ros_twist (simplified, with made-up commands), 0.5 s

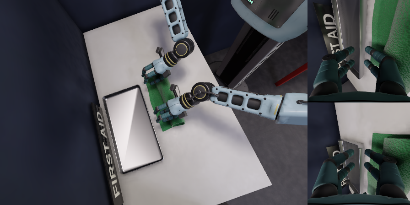R 580 -100 75, 73 -21 -65, -62 18 -76, 23, tips 19 -18 131, 19 21 132, -19 22 132, -19 -18 131. L 633 82 74, 73 -21 -65, -62 18 -76, 23, tips 19 22 133, 19 -18 131, -19 -18 131, -19 21 132. Base. Camera 677 222 716, -8 -31 -95, -83 55 -11

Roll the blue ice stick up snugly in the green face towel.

right_twist: {linear: {x: 0.002, y: -0.001, z: 0.043}, angular: {x: 0.00, y: 0.00, z: 0.00}}
right_gripper: {position: 0.020}
right_thumb: {thumb_x: 0.000, thumb_y: 0.000, thumb_z: 0.000}
right_index: {index_x: 0.000, index_y: -0.008, index_z: -0.001}
right_middle: {middle_x: 0.000, middle_y: -0.003, middle_z: -0.001}
right_ring: {ring_x: 0.000, ring_y: 0.000, ring_z: 0.000}
left_twist: {linear: {x: 0.000, y: 0.000, z: 0.043}, angular: {x: 0.00, y: 0.00, z: 0.00}}
left_gripper: {position: 0.020}
left_thumb: {thumb_x: -0.002, thumb_y: -0.005, thumb_z: -0.001}
left_index: {index_x: 0.000, index_y: 0.000, index_z: 0.000}
left_middle: {middle_x: 0.000, middle_y: 0.000, middle_z: 0.000}
left_ring: {ring_x: 0.000, ring_y: -0.005, ring_z: -0.002}
cmd_vel: {linear: {x: 0.000, y: 0.000}, angular: {z: 0.000}}
